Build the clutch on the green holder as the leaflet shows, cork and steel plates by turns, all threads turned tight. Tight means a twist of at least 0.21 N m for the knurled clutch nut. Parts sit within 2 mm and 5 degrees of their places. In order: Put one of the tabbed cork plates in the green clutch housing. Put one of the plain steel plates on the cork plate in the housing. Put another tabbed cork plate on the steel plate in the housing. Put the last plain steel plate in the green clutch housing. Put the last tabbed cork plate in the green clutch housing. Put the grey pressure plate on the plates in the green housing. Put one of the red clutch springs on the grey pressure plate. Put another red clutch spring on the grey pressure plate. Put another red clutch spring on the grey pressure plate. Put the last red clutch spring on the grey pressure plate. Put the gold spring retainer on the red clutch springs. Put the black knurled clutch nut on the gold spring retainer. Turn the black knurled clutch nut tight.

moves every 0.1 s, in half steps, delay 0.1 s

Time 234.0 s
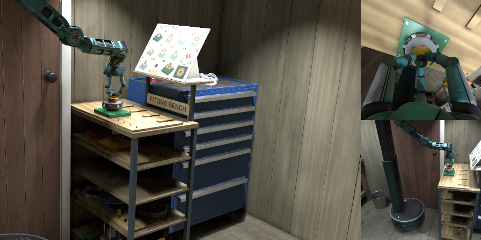C514 R422605811500600500553500415026t500479653i518511653m481511653e382533756

R500500503500578500500t500514493m519489489
R500498503500580500500t500516492i481489489m521488488
R498498501502580499500t500519491i480488488m524486485
R498498501502576499500t500520490i477487485m526485483
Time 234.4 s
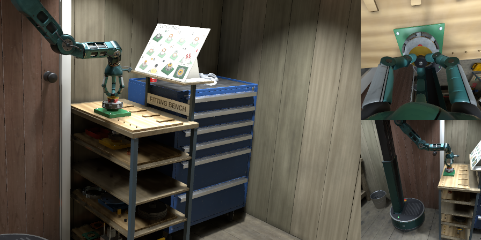C514 R422606811500600500502500400023t500480651i517510651m482510652e374542751

R498498501502564499500
R500498503500548500500
R499500498500528500500t500518490i475486484
hold
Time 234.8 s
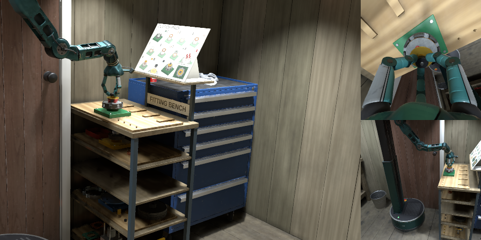C514 R423606812500600500463500407023t500483651i518510651m481511652e368546750

Rt500515492i474485484
hold
Rt500512494i480489489m521488488
Rt500504498i493496497m508496497
Rt500499500i501500500m499500500
R499500498t500499500
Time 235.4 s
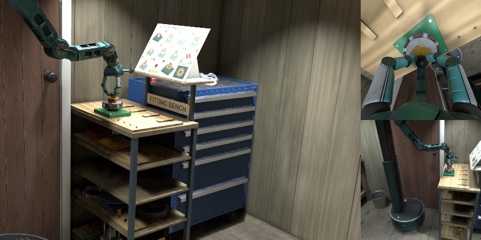C514 R422605812500600501461501408024t500481651i519511652m481511652e367547749

Rt500499500i501501500m498501500
Rt500499500i501501500m498501500
Rt500495500i504502500m496502500
Rt500493500i504503500m496502500
Ri503502500
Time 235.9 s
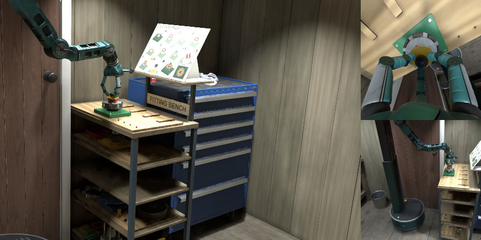C514 R422606811500600501461501408033t500477651i522513652m478513652e367547749

Rt500497501
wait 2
Rt500504500i497498500m504498500
Rt500505500
Rt500505500i497498500m504498500
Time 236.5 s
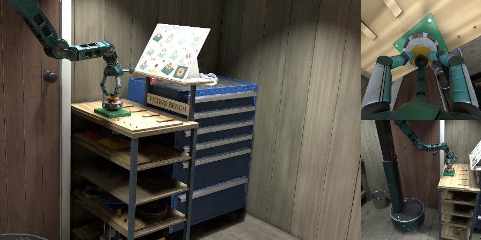C514 R422606811500600501461501408035t500474652i523513652m477513652e367547749

Rt500505500i497498500m504498500
Rt500505500i497498500m504498500
Rt500505500i497498500m504498500
Rt500499500i499500500m499500500
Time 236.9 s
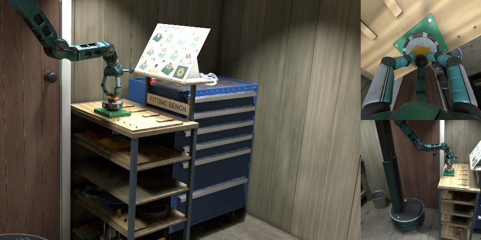C514 R422605812500600501461501408026t500480653i520512652m481511653e367547749

Rt500508496i490494495m511494494
Rt500516492i480489489m521488488
Rt500517492i480489489m521488488
Ri482490490m519489489
R500498500t500517491i480488488m522487487
Rt500519490i477487486m524486485
Rt500521489i475485484m527485483
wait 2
R500498500500504500500
R500498500500510500500
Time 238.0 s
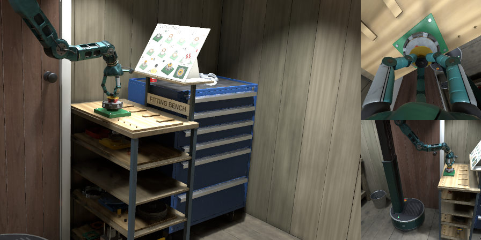C514 R422606811500600500461501408023t500482652i518510651m483510652e367547749

R500498500500512500500
R500498500500514500500t500515493i481489490m520488489
R500498500500514500500t500516492i480488489m521488488
R500498500500512500500t500519490i477487486m524486485
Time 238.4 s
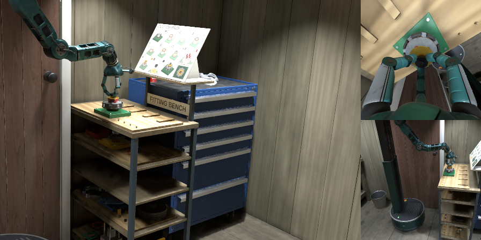C514 R422606811500600500454500411023t500482652i518510651m483510652e367547750

R500498500500508500500t500521489i475485484m526485483
hold
hold
hold
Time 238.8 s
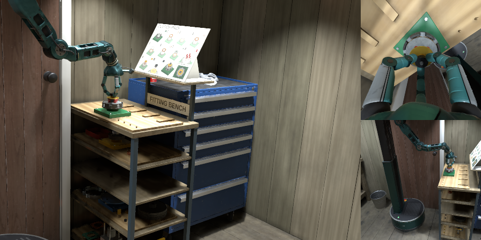C514 R422606812500600500449500414023t500482652i518510651m483510652e366547750

hold
hold
R499496498
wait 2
Rt500516492i480489489m520488488
Rt500505498i493496497m507496497
Rt500499500i501500500m499500500
Rt500499500
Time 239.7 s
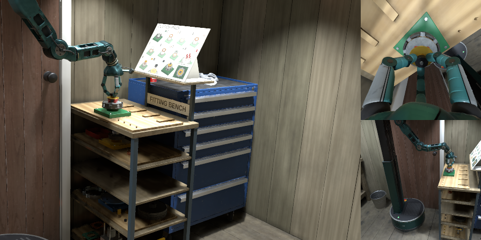C514 R422605812500600500449500414024t500481652i519511652m482510652e366547750

Rt500499500i501501500m499501500
R500498500t500498499i502501499m499501499
R500498500500502500500t500494500i505503500m495503500
Rt500487500i510506500m490506500
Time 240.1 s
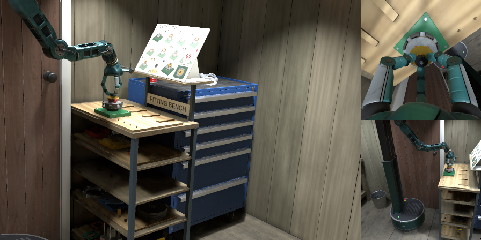C514 R422605811500600500449501414028t500479652i521512652m480511652e366547750

Rt500487501i510506501m490506501
Ri506503500m493504500
Rt500497500i502501500
hold
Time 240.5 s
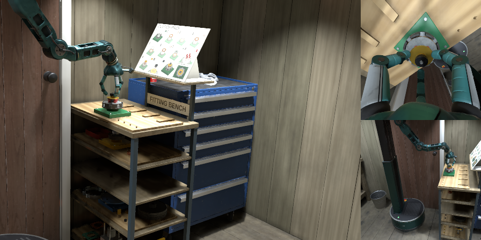C514 R422605811500600501448501415054t500465653i530518652m470517652e366547750

Ri501500500
hold
R499496498502500499500
R496474495509500489500
R492448491521500479500
R480434480533500468500
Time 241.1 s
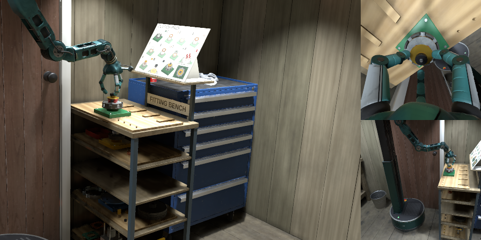C514 R422602811505600505448507415054t500465653i531518652m469518652e364549748

R470430468542500460500
R464432462547500457500
R467434462547500457500
R471442467544500459500
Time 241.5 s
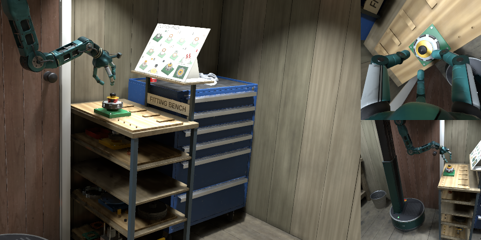C514 R417587806532589534456545423054t500465653i531518652m469518652e347560731

R476450473538500464500
R483462480529500472500
R487472485523500480500
R492484491514500488500
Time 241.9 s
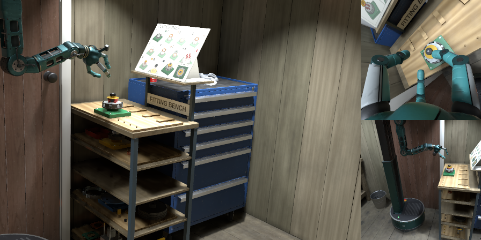C514 R413577801550569553469571437054t500465653i531518652m469518652e332563716

R496494495506500495500
R500498500
hold
hold
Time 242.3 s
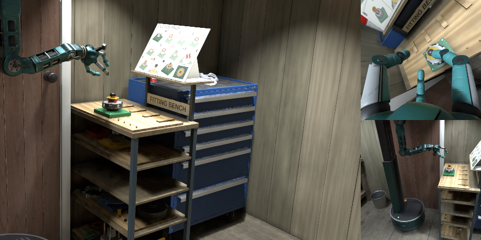C514 R412575800552564556472575440054t500465653i531518652m469518652e329563713

hold
hold
hold
hold
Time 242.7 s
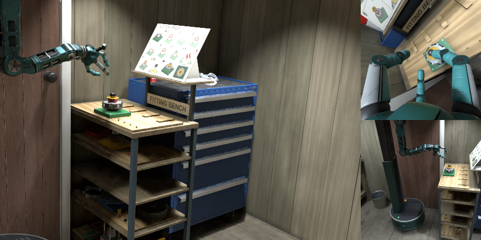C514 R412575800552564556472575440054t500465653i531518652m469518652e329563713

hold
hold
hold
hold
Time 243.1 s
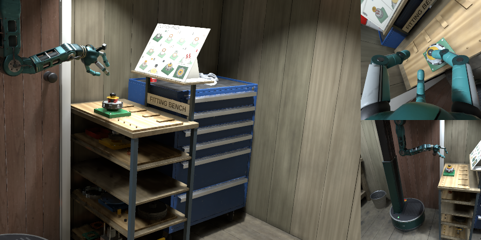C514 R412575800552564556472575440054t500465653i531518652m469518652e329563713

done
